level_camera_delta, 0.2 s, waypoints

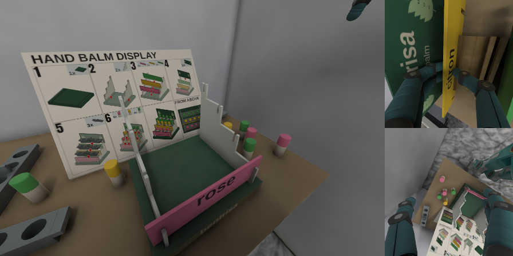R 267 -52 249, -1 100 1, -46 0 -89, 126, tips 0 -75 146, 12 74 147, -12 74 147. L -576 230 -74, -24 87 42, 43 49 -76, 11, tips 0 15 145, 12 -13 147, -12 -13 147. Base. Head -30 33. Camera 292, 0 55 84, 100 0 0

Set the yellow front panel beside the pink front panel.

L500502500500500500492t500496500i500505500m500506500 B500500500
